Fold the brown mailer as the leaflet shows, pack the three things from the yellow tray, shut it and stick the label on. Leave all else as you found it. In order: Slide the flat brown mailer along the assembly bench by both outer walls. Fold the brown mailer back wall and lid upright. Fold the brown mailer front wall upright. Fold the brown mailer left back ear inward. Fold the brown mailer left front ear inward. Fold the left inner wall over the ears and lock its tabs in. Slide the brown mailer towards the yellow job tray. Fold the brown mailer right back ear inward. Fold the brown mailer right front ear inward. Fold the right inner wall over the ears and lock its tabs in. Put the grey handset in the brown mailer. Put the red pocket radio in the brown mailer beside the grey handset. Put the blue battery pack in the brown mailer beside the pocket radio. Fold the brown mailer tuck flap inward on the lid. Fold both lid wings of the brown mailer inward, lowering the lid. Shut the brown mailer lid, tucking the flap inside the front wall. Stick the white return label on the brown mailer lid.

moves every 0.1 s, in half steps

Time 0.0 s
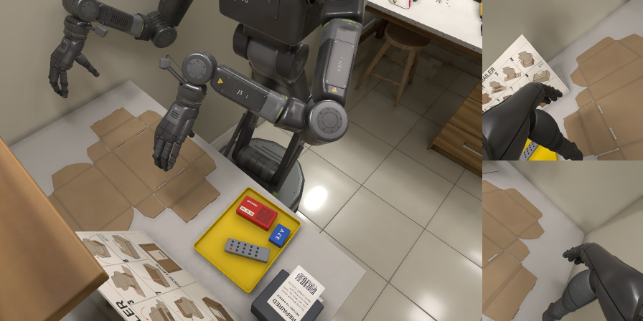C554 R376666442500600500438500421096t515488623i521606624m504606625r487607622l472604602e427664511 L457663378500600500562500579096t515512623i521394624m504394625r487393622l472396602e546638377

R503498500 L503498500
R517498485499502502500 L520500491498502503500
R540498463496504505500 L545502475493504505500
R563498440494506508500 L571504459491506508500
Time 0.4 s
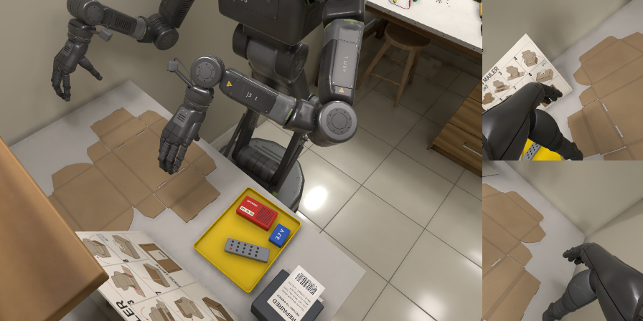C554 R380667437498600498437497422096t515488623i521606624m504606625r487607622l472604602e429665510 L462664375498600497563504578096t515512623i521394624m504394625r487393622l472396602e551638376

R577498426491508508500 L585506450490508510500
R580498421491510508500 L591506447489510511500
R580500421491510508500 L591508447489510511500e632474505
R578500421491510508500e524506463 L591506447487508513500e631464512
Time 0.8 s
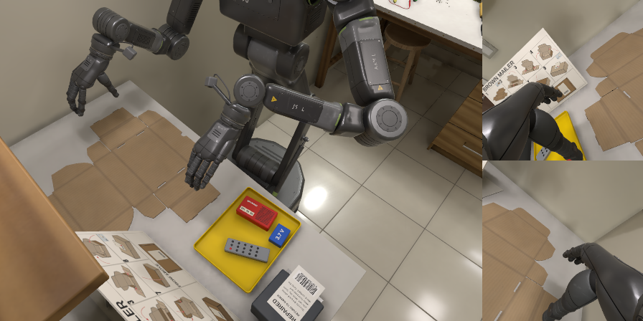C554 R397667420492599492432489427096t515488623i521606624m504606625r487607622l472604602e438669500 L481666363489599489567515572096t515512623i521394624m504394625r487393622l472396602e577635376

R575500421491508508500e502496471 L589506448489508511500e626456521
R575500424493508509500e488486473 L587506449489510511500e619450527
R576500423491508508500e493484464 L587506449489510511500e612440532
R576502423491508508500e492482455 L579506455490508510500
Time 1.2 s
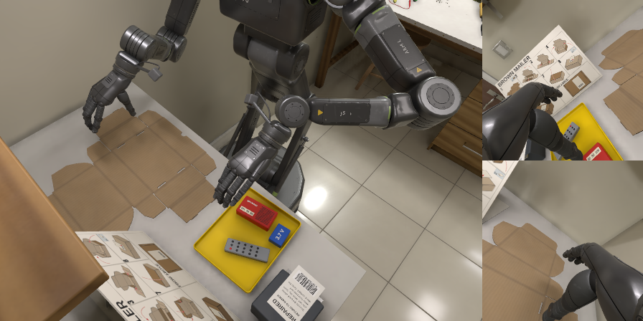C554 R412667403485598487429480433096t515488623i521606624m504606625r487607622l472604602e437667494 L498667351480596482570527566096t515512623i521394624m504394625r487393622l472396602e602625381

R576502423492508507500e488476447 L561504464491506508500
R576502423491510508500e490470439 L537502479493504505500
R574502423489510507500e515476433
R566502432491508505500 L500498500
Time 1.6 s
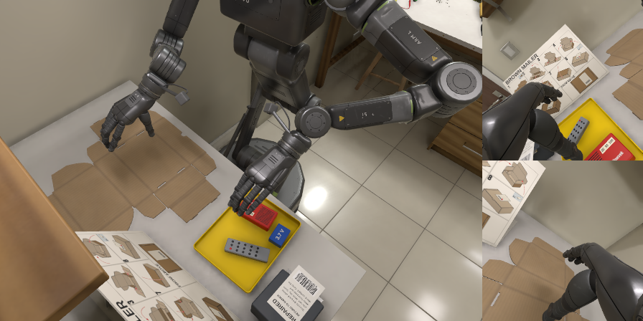C554 R427668386478596483426472439096t515488623i521606624m504606625r487607622l472604602e437662481 L505668347477595479571531563096t515512623i521394624m504394625r487393622l472396602e611618385

R556500445493506505500
R536500467
R514498488
hold
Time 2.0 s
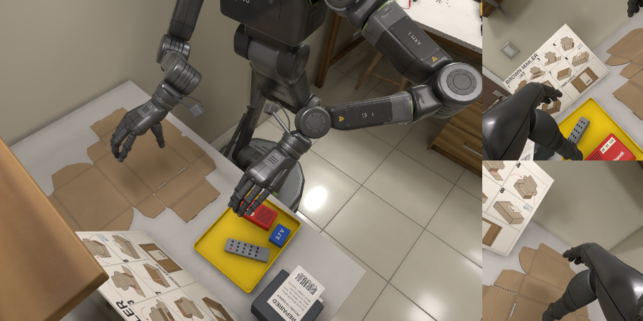C554 R434668380476595482425470441096t515488623i521606624m504606625r487607622l472604602e443661474 L505668347477595479571531563096t515512623i521394624m504394625r487393622l472396602e611618385

hold
hold
hold
hold
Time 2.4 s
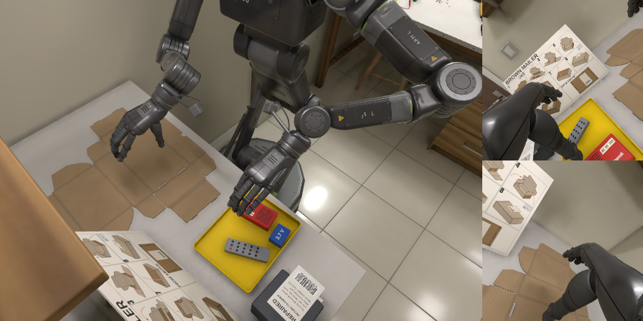C554 R434668380476595482425470441096t515488623i521606624m504606625r487607622l472604602e443661474 L505668347477595479571531563096t515512623i521394624m504394625r487393622l472396602e611618385

R500496503 L500498503
R499496504
hold
hold
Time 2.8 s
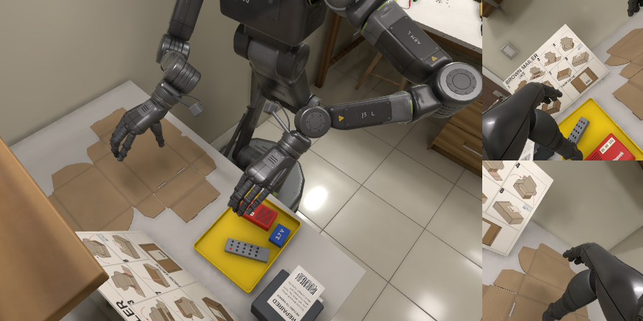C554 R434668380476595482425470441096t515488623i521606624m504606625r487607622l472604602e443661474 L505668347477595479571531563096t515512623i521394624m504394625r487393622l472396602e611618385

hold
B500500499
B497501491
B492501478
B486503463
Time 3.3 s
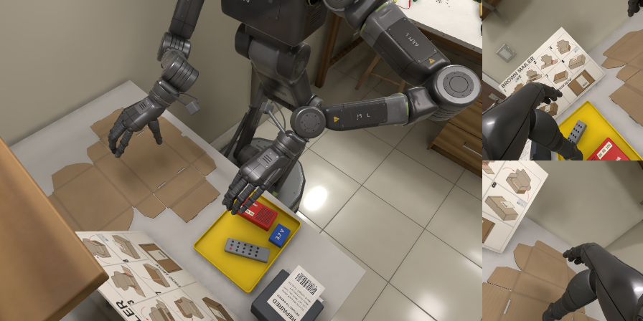C554 R431668385475595483423470444096t515488623i521606624m504606625r487607622l472604602e444661477 L501668349476595480573531560096t515512623i521394624m504394625r487393622l472396602e609618383

B482504450
B478505439
B475505431
B473506426
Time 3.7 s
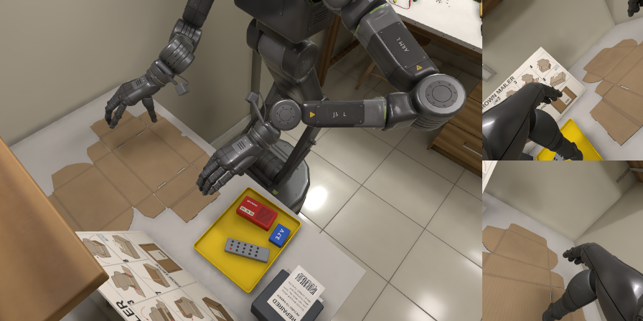C554 R422668409472595487414470459096t515488623i521606624m504606625r487607622l472604602e451661495 L485668361473595485583531546096t515512623i521394624m504394625r487393622l472396602e598618375

B474507424
B475507427
B476506432
B478504440
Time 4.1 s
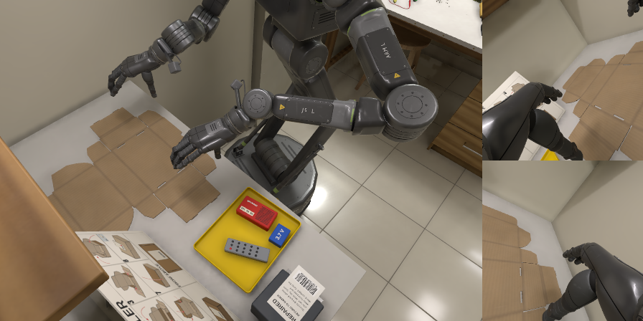C554 R418668437470595493407470478096t515488623i521606624m504606625r487607622l472604602e465661516 L469668377471595491591531528096t515512623i521394624m504394625r487393622l472396602e582618367

B483503451
B488503464
B492502479
hold
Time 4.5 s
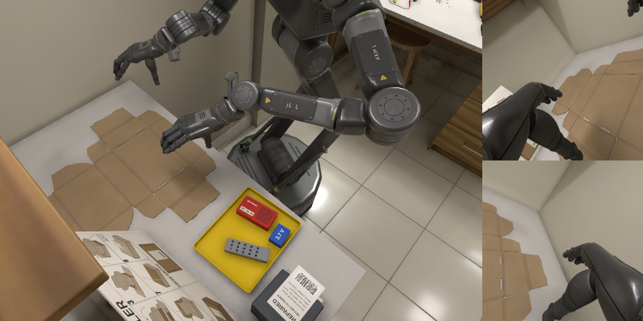C554 R418668450470595496406470487096t515488623i521606624m504606625r487607622l472604602e473661526 L463668385470595493593531519096t515512623i521394624m504394625r487393622l472396602e573618364

hold
hold
hold
hold
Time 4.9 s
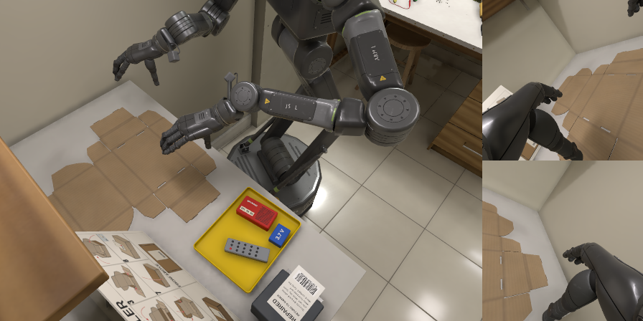C554 R418668449470595496406470487096t515488623i521606624m504606625r487607622l472604602e473661526 L463668385470595493593531519096t515512623i521394624m504394625r487393622l472396602e573618364

hold
hold
R502504502e500506498 L502504502e504514503
R500520502e500522498 L500520502e505536505
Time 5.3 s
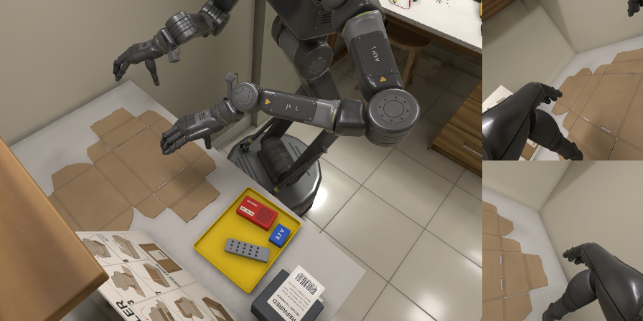C554 R418669449470595496406470487096t515488623i521606624m504606625r487607622l472604602e473661526 L463669385470595493593531519096t515512623i521394624m504394625r487393622l472396602e574619364

R502538502e500538500 L501538504e505558507
R502552502e502548500 L502550502e505570509
R502554502e502550500 L502552502e505570509
R500550502e502548500 L500550502e503566507
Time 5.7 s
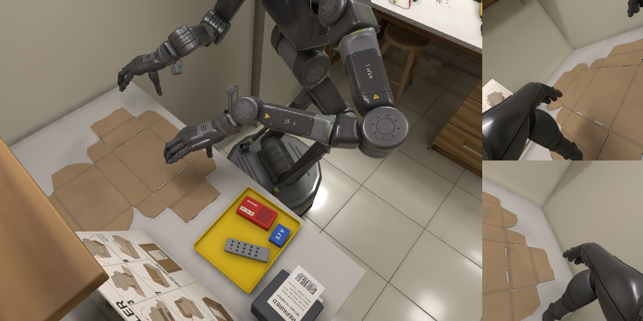C554 R418680449470595496406470487096t515488623i521606624m504606625r487607622l472604602e474670526 L463680385470595494593531519096t515512623i521394624m504394625r487393622l472396602e575632366

R499540504e498546498 L500542502e503558505
R499536504e496544497 L500536502e503556505
R500528502e493542495 L500528502e504554503
R500512502e493526493 L500512502e503540505
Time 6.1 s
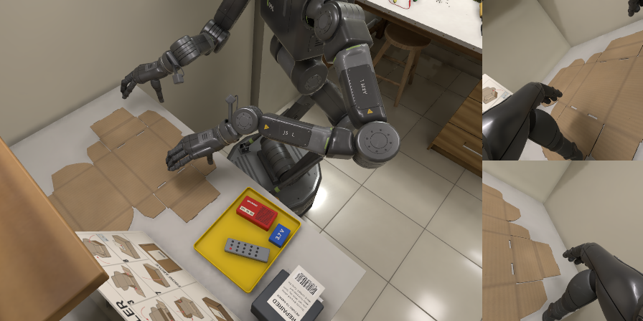C554 R418687449470595496406470487096t515488623i521606624m504606625r487607622l472604602e473680526 L463687385470595493593531519096t515512623i521394624m504394625r487393622l472396602e575644367

hold
hold
hold
hold
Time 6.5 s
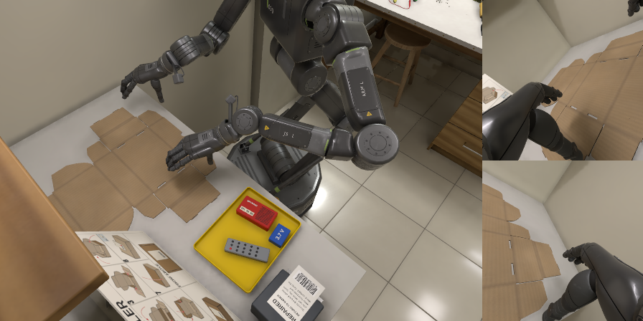C554 R418687449470595496406470487096t515488623i521606624m504606625r487607622l472604602e473681525 L463687385470595493593531519096t515512623i521394624m504394625r487393622l472396602e575647367

hold
Lt511493502i500495498m500498500
Lt543468499i502485493m500490498r500495498l499499499
Lt559437483i504470481m500476494r498486495l496494496
Lt546414463i505471479m500462483r496472485l492487489
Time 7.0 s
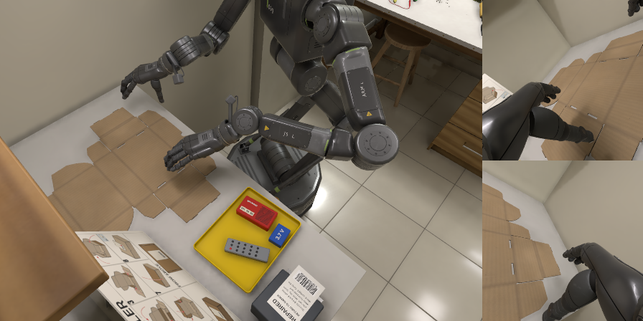C554 R418687449470595496406470487096t515488623i521606624m504606625r487607622l472604602e473681525 L463687385470595493593531519095t543496625i522385620m504388624r487391621l472396602e575647367

Lt502413452i504476478m500465480r496470480l490485487
Lt484443466m501483488r497479484l492487487
Lt481473484i501494493m501491491r498489490l495492492
Lt489491494r499495495
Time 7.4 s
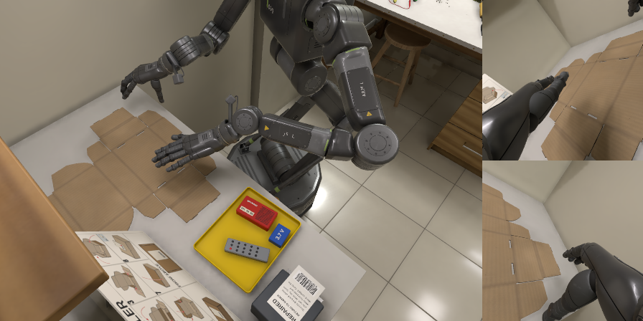C554 R418687449470595496406470487096t515488623i521606624m504606625r487607622l472604602e473681525 L463687385470595493593531519031t562400576i526359600m505351606r483358600l462381591e575647367

Lt493496498i500498497m500496496l499497496
Rt511507502i500505498m500502500 Ll499498497
Rt543533499i502515493m500510498r499506498l499501499
Rt559563483i504530481m500524494r498514495l496506496
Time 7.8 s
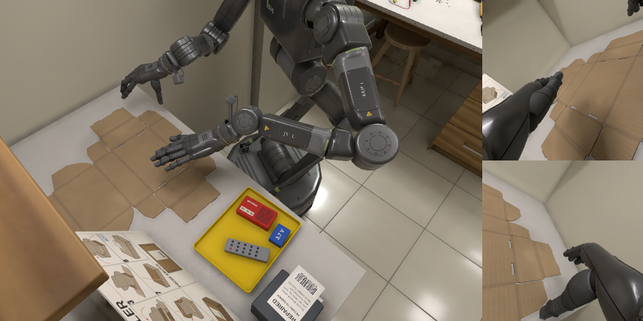C554 R418687449470595496406470487096t530496625i521611622m504609625r487608621l472604602e473681525 L463687385470595493593531519028t555396574i526360601m505347602r482355598l460378586e575647367

Rt546586463i505529479m500538483r497528485l492513489 Ll500499499
Rt502587452i504524478m500535480r496530480l490515487
Rt484557466m501517488l492513487
Ri501506493m501509491r498511489l495508492
